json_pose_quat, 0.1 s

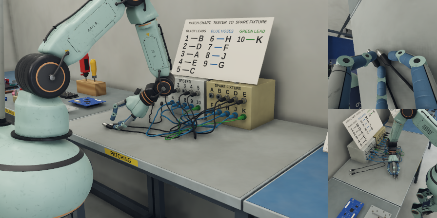R 313 131 20, -39 68 -62, 30 -54 -79, 28, tips 0 -21 146, 18 10 146, -22 10 147. Base. Camera -468 -923 415, 68 69 -26, 70 -71 -4
{"arm": {"position": [0.313, 0.131, 0.020], "rotation": [0.423, -0.870, -0.228, 0.112], "gripper": 0.028, "thumb": [0.000, -0.021, 0.146], "index": [0.018, 0.010, 0.146], "middle": [-0.022, 0.010, 0.147]}, "base": [0.000, 0.000, 0.000]}

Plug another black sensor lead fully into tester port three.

{"arm": {"position": [0.312, 0.132, 0.013], "rotation": [0.423, -0.870, -0.228, 0.111], "gripper": 0.027, "thumb": [0.000, -0.022, 0.146], "index": [0.018, 0.011, 0.146], "middle": [-0.019, 0.012, 0.147]}}
